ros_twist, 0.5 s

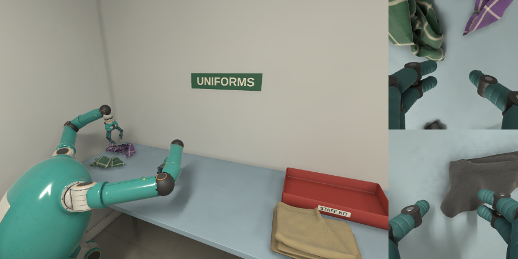R 542 -143 72, -15 35 -93, -36 85 38, 60, tips 0 -39 146, 12 38 147, -12 38 147. L 449 345 201, 23 10 -97, 96 12 25, 40, tips 0 29 146, 12 -28 147, -12 -28 147. Base. Camera -22 -1111 735, 60 74 -32, 77 -64 -3

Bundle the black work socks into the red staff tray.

right_twist: {linear: {x: -0.003, y: 0.007, z: 0.059}, angular: {x: -0.20, y: -0.08, z: 0.00}}
right_gripper: {position: 0.060}
right_thumb: {thumb_x: 0.000, thumb_y: 0.000, thumb_z: 0.000}
right_index: {index_x: 0.000, index_y: 0.000, index_z: 0.000}
right_middle: {middle_x: 0.000, middle_y: 0.000, middle_z: 0.000}
left_twist: {linear: {x: 0.000, y: 0.000, z: 0.000}, angular: {x: 0.00, y: 0.00, z: 0.00}}
left_gripper: {position: 0.040}
left_thumb: {thumb_x: 0.000, thumb_y: 0.000, thumb_z: 0.000}
left_index: {index_x: 0.000, index_y: 0.000, index_z: 0.000}
left_middle: {middle_x: 0.000, middle_y: 0.000, middle_z: 0.000}
cmd_vel: {linear: {x: 0.000, y: 0.000}, angular: {z: 0.000}}
